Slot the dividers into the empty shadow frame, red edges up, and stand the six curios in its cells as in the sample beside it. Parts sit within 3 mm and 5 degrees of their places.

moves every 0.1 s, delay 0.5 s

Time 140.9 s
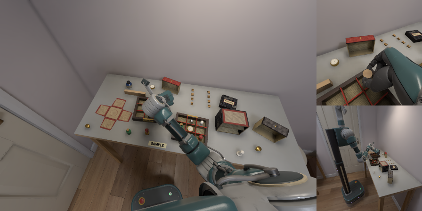C556 R507649360473585546586500550012t515528624i515565625m507544570r490541562l479539556e554631267

R499509499501500500500
R499509499
R499509499
R499507498
R499505498
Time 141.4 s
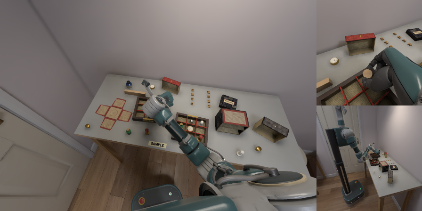C556 R507651360472584546586501550012t515528624i515565625m507544570r490541562l479539556e553632266

R499503499
Rt499504499i501496499m500500499r500500499l500501500
hold
R500500499
hold
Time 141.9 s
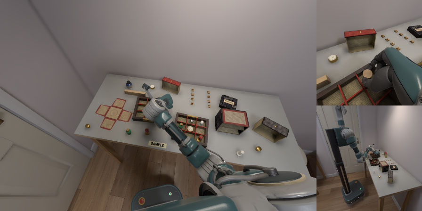C556 R507656360472584547587501550012t515528624i515565625m507544570r490541562l479539556e553632265

Rt500502500i500498500
Rt500501500i499500500
Rt500499500i500501500
Rt500498500i500502500
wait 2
R499498499i500501500
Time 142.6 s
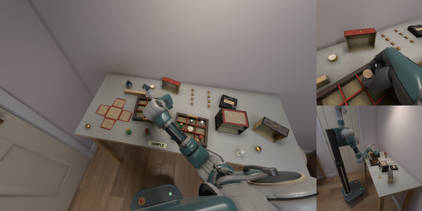C556 R507656360472584547586501550012t515527624i516565625m507544569r490541562l479540556e554632265

R499496499
R499492499i500501500m500500502r500500502l500499501
R499488499l500500502
R499480499l500500502e501498507
R500470499m499500502r500500502l500500502e500496511
R500461499i499501500r500500502e497496513
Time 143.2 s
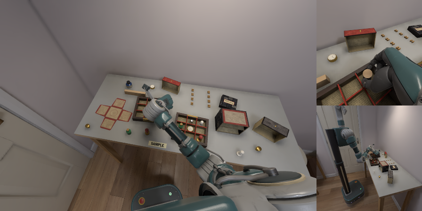C556 R507656360472584547586501550015t515525624i515567625m507544569r490541562l479540556e554632264

R499456499m500500502e494495516
R499457498m500500502r500500501l500499501e493494518
R499460499e493493518
R500466499e493493516
R499474499e494494513
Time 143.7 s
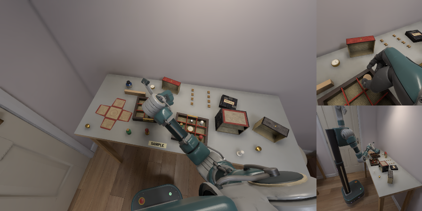C556 R507645360472584547587501550016t515525624i516568625m506544572r490540564l479540558e553631267

R499484498
R499492499
hold
hold
hold
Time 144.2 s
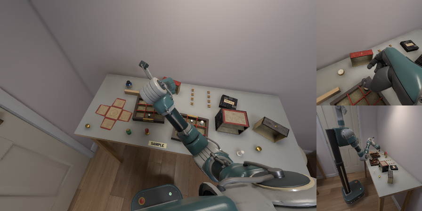C556 R507625360472584547587501550016t515525624i515569625m506544574r490540566l478539560e550628275

hold
R499500498
R500500497
hold
hold
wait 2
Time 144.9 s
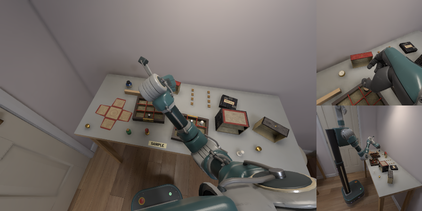C556 R507622360472584547586501550016t515525624i515569625m506544574r490540566l478539560e549627277

R499504498e500505501
R499512498e500512501
R499518499e500518501
R499517499e499518501
R499511499e499512501
hold
